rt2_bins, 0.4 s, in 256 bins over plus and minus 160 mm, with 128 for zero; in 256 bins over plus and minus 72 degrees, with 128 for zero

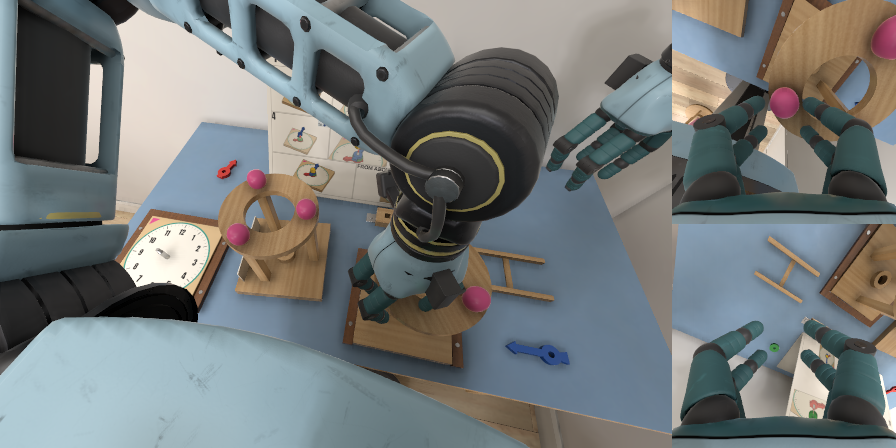R 483 -202 250, 0 0 -100, -66 75 0, 40, tips 18 -29 131, 19 28 131, -19 27 130, -19 -28 131. L 231 -13 204, -7 -5 -100, 59 -81 0, 38, tips 18 27 131, 19 -27 131, -19 -27 131, -19 27 131. Head 21 58. Camera 117 24 517, 49 19 -85, 36 -93 0

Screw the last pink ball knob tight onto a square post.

0 128 128 128 128 128 128 163 128 128 128 128 128 128 128 128 128 128 128 128 140 126 128 127 128 217 168 128 128 128 128 128 128 128 128 128 128 128 128 128 128
